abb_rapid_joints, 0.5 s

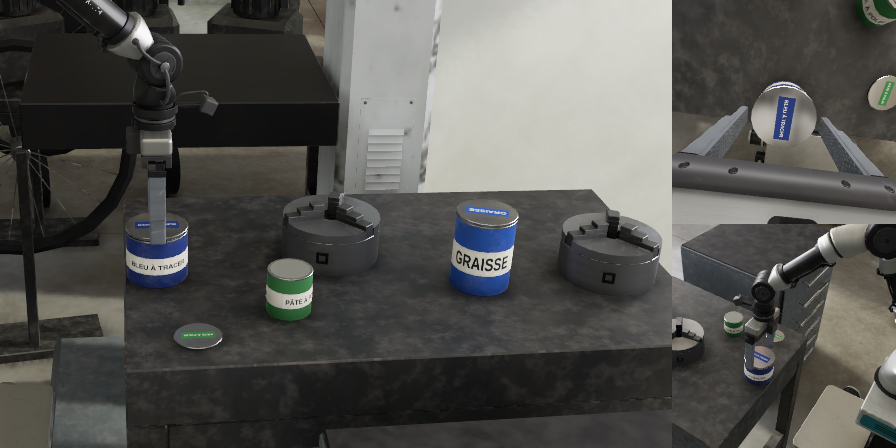R joints -15 24 3 110 -2 46 19, 455 138 101, 0 0 -100, 0 -100 0, 111. Torso joints 245. Camera 417 -1531 900, 18 88 -43, 98 -17 6
MoveAbsJ [-15.2,24.0,2.9,109.9,-1.6,46.2,18.9], vmax, fine, tool0;
g_MoveTo 110.6;
Set_torso [245.4];

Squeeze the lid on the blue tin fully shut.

MoveAbsJ [-15.1,23.0,3.0,109.4,-1.6,47.7,18.9], vmax, fine, tool0;
